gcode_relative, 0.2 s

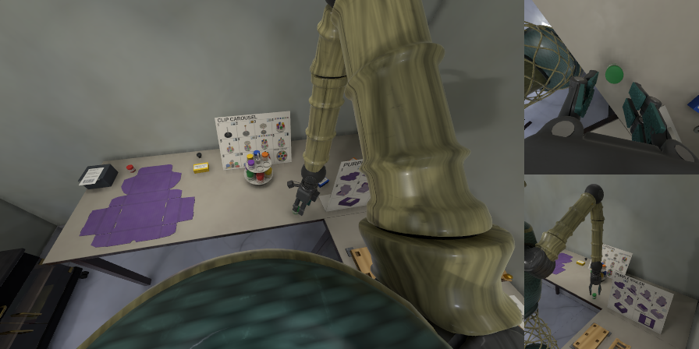R 498 -274 80, 0 1 -100, 65 -76 -1, 54. Base. Camera 127 -16 781, 64 -13 -76, -19 -98 0

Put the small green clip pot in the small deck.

G4 P0
